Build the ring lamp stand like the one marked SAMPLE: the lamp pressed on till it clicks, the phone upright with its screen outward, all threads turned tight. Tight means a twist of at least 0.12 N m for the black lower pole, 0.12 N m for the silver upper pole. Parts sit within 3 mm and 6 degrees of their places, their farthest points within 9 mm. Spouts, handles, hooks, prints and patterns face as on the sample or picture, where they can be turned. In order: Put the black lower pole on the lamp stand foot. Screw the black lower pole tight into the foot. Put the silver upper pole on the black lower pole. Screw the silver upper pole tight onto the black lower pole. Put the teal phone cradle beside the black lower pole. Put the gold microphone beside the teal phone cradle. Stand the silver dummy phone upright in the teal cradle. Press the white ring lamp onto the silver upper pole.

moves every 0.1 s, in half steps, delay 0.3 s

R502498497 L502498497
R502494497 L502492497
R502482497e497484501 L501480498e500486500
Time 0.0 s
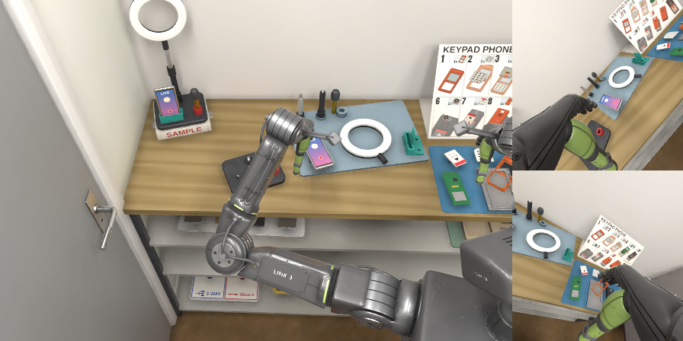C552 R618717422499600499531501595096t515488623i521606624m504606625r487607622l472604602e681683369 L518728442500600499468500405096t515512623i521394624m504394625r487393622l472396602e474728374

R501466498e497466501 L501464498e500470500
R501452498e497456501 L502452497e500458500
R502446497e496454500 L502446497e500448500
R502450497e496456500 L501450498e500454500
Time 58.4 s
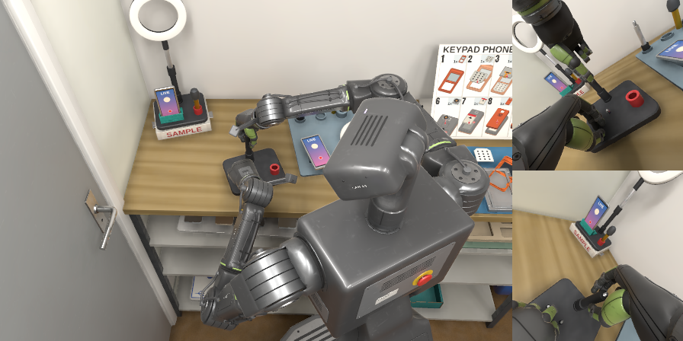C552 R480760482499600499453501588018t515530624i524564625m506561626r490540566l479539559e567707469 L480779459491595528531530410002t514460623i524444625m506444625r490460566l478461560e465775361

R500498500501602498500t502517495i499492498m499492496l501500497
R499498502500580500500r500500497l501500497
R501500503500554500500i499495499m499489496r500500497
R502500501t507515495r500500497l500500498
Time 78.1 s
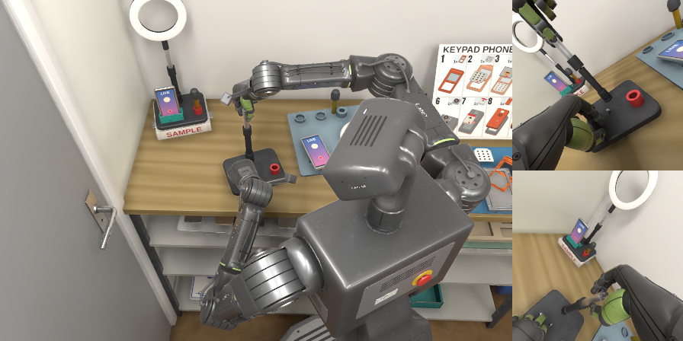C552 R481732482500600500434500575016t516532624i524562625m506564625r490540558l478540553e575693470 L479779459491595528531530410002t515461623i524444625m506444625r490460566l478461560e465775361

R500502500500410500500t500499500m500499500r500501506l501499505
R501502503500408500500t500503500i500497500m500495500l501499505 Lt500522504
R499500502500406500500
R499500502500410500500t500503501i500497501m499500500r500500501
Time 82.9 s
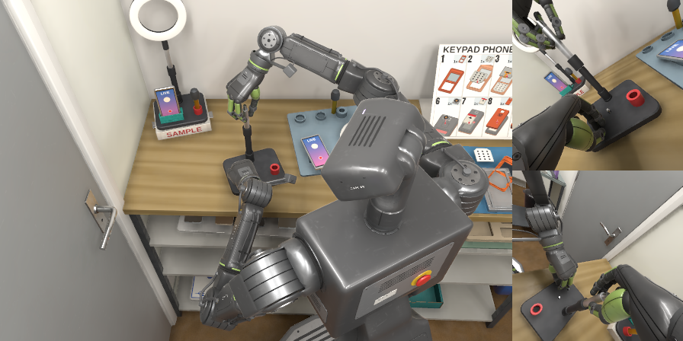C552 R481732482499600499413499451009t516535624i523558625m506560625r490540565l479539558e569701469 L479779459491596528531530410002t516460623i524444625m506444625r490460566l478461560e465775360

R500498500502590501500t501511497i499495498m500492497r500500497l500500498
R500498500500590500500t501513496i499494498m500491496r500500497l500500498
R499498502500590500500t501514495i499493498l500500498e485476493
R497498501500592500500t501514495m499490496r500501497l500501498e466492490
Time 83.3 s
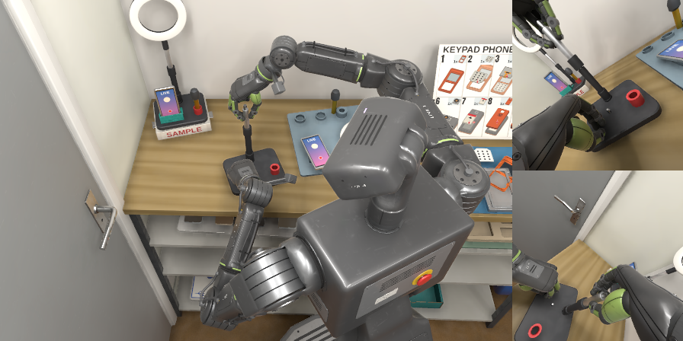C552 R480733482499600499401499514008t516536623i523558625m506560625r490540561l479540555e579694472 L479779459491595528531530410002t515460623i524444625m506444625r490460566l478461560e465775360

R497498501499600502500l500501498
R499498502500610500500 Lt500521504
R498498503500612500500r499501499l500501499e409474460
R499498502500606500500
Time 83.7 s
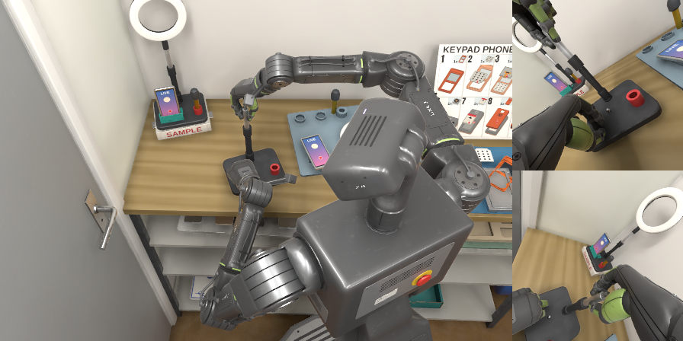C552 R480733482499600499431500573007t516537624i523558625m506560625r491540558l479540553e573691469 L479779459491595528531530410002t515460623i524444625m506444625r490460566l478461560e465775361

R499496502500586500500
R502498501500552500500t500510497i499496499m500494498 Lt499520505
R502498501500502500500t500502499i500499499m500498499
R502498501500454500500t500498500i500501500m500501500
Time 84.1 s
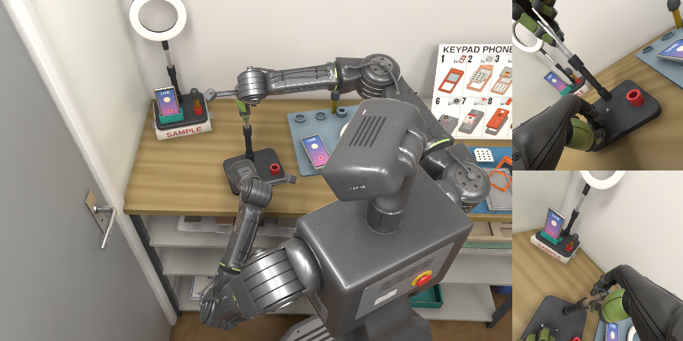C552 R480733482499600500503501600007t516536624i523557625m506559625r490541557l478542551e555688461 L479779459491596528531530410001t516460623i524444625m506444625r490460566l478461560e465775361

R504498500500418500500t500496500i500503500m500503500e573494538
R504500500500398500500t500496500i500505500m500505500
R504500500500388500500 Lt499521503
R503502499500388500500t500498500r500500501l500499501 Lt499522503
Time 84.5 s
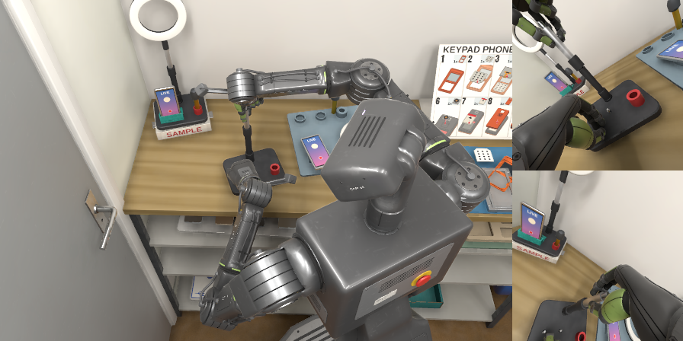C552 R480733482499600500494500600010t517534624i524559625m506560626r490541557l478542551e561688464 L479779459491595528531530410001t516459624i524444625m506444625r490460566l478461560e465775361

R502500501500396500500t499498500i500502500r501498503l500500503e561522520
R501500503500404500500r500499506l501498505 Lt499522504
R501500503499408502500t499498501i500502501l500499503 Lt499522504
R501502503497410501500m501500500r500499503 Lt499523504
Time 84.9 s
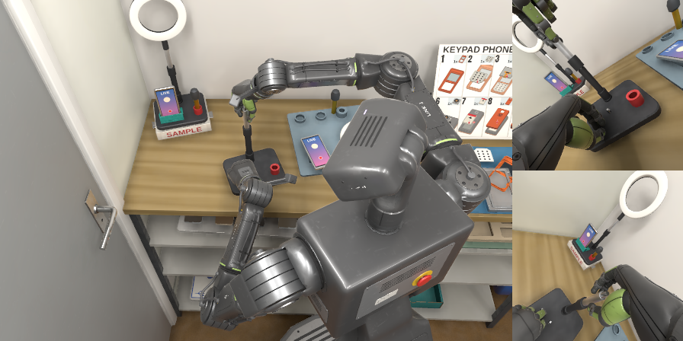C552 R480733482500600500424500565018t516531624i524563625m506565626r490541557l478541552e577692471 L480779459491595528531530410001t515460623i524444625m506444625r490460566l478461560e465775361

R501502506500410500500t499504500i500497500m501494499r500500504l500499504
R501502503500408500500t499506500i500495500m500494500l501499504
R499500502502408501500i500494500r500501503 Lt500524504
R500500500502420501500t500504500i500495500m500501500
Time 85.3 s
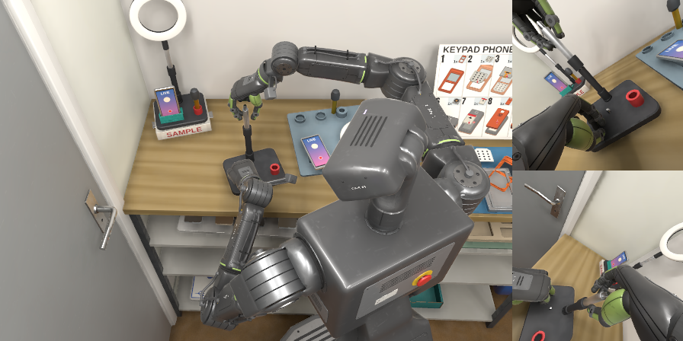C552 R481732482500600499400500504021t515529625i524565626m506565626r490539563l478540556e577700472 L480779459491595528531530410001t515460623i524444625m506444625r490460566l478461560e465775361

R500502500501440498500t501503499i500499499m500498499
R500502500501484498500t501509496i499497498m500495497r500500497l500501498 Lt499523504
R500500500500530500500t501510496m500493497l501500497
R502498501502566501500t500507498m500495499 Lt499522504
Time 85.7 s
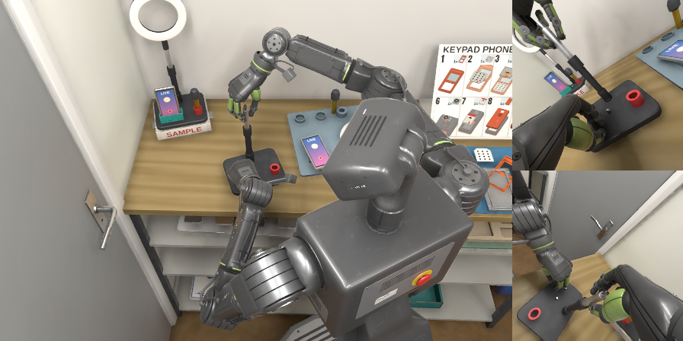C552 R481732483499600499416498445011t515535625i524559626m506561626r490540566l479539559e563701467 L479779459491595528531530410002t515461623i524444625m506444625r490460566l478461560e465775361

R503498499502586501500t500508498i500497500m500495499r500500497l501500498
R501498498499594502500t501510497i500496499m500494498r500500497l500500498
R498498499499592502500t501511496i499495498m500492496l500500498
R498498499500590500500t501513496i499494498m499491496r500500497l500500498
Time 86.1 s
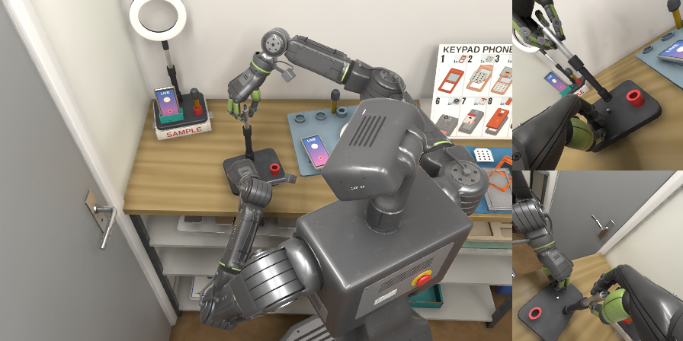C552 R481733483500600500405500469009t515536624i523559624m506560625r490540563l479539557e573702471 L479779459491595528531530410002t515460623i524444625m506444625r490460566l478461560e465775361

R498498499500590500500t501514495m499490496l500501498e500450496
R498498499499590502500t501515495i499494498r500501497l500501498
R497498501499596502500t501515495i498493498m500490496l500501498 Lt500521504
R497498501500606500500l500501498e435464475
